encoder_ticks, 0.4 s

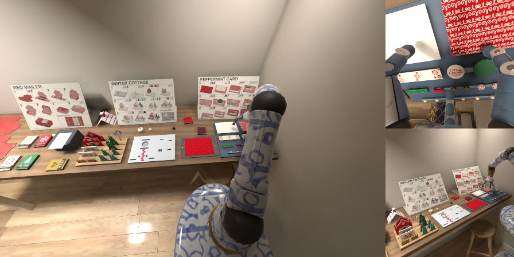R joints 22 49 -9 76 12 58 97, 560 -241 58, 0 7 -100, -67 -74 -5, 126, tips 0 -73 147, 61 35 147, -61 35 147. Torso joints 505. Base. Head -5 49. Camera 18 144 726, 65 -6 -76, -9 -100 0
2299,2602,1946,2912,2188,2711,3151,126,0,-73,147,61,35,147,-61,35,147,505,0,0,2048,1992,2607

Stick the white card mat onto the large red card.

2236,2604,1979,2905,2140,2700,3065,121,0,-69,147,61,35,146,-60,35,147,505,0,0,2048,1992,2607
